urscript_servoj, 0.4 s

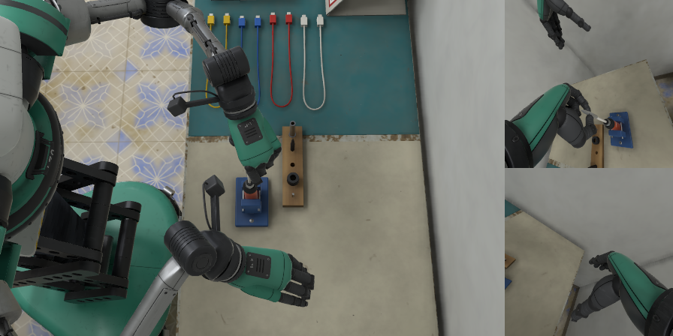R joints 90 50 -58 108 -117 94 -131, 541 -181 276, 0 0 -100, 100 0 0, 96, tips 15 -12 123, 21 106 124, 4 106 125, -13 107 122, -28 104 102. L joints 67 36 -46 110 73 -80 1, 484 34 194, 1 -4 -100, -51 86 -4, 0, tips 18 -35 106, 19 -55 108, 7 -44 64, -10 -42 58, -22 -41 52. Torso joints 240. Camera 578 -421 1347, -7 37 -93, 99 10 -4
servoj([1.5681, 0.8707, -1.0120, 1.8893, -2.0433, 1.6387, -2.2783]) # right
rq_move(0) # right
set_thumb([0.015, -0.012, 0.123]) # right
set_index([0.021, 0.106, 0.124]) # right
set_middle([0.004, 0.106, 0.125]) # right
set_ring([-0.013, 0.107, 0.122]) # right
set_little([-0.028, 0.104, 0.102]) # right
servoj([1.1758, 0.6281, -0.8093, 1.9182, 1.2808, -1.4039, 0.0124]) # left
rq_move(255) # left
set_thumb([0.018, -0.035, 0.106]) # left
set_index([0.019, -0.055, 0.108]) # left
set_middle([0.007, -0.044, 0.064]) # left
set_ring([-0.010, -0.042, 0.058]) # left
set_little([-0.022, -0.041, 0.052]) # left
set_torso([0.240])

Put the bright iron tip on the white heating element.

servoj([1.1578, 0.6343, -0.8141, 1.9218, 1.2705, -1.3890, 0.0050]) # left
rq_move(254) # left
set_thumb([0.018, -0.038, 0.104]) # left
set_index([0.019, -0.051, 0.106]) # left
set_middle([0.007, -0.045, 0.064]) # left
set_ring([-0.010, -0.041, 0.058]) # left
set_little([-0.021, -0.040, 0.053]) # left
